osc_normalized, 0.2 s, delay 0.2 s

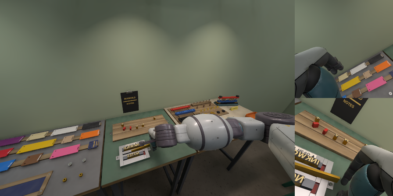R 563 -204 45, 0 1 -100, 97 -23 0, 5, tips 22 40 153, 24 77 155, 9 54 93. L 560 378 478, 0 0 -100, -100 0 0, 119, tips 22 14 152, 30 -130 154, 6 -130 154. Camera 211 -32 596, 82 -31 -48, -35 -94 0

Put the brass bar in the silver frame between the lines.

[0.003, 0.083, 0.000, 0.000, 0.000, 0.000, 0.92, 0.000, 0.000, 0.000, 0.000, 0.000, 0.000, 0.000, 0.000, 0.000, 0.000, -0.001, 0.000, 0.000, 0.000, 0.000, -1.00, 0.000, 0.000, 0.000, 0.000, 0.000, 0.000, 0.000, 0.000, 0.000]
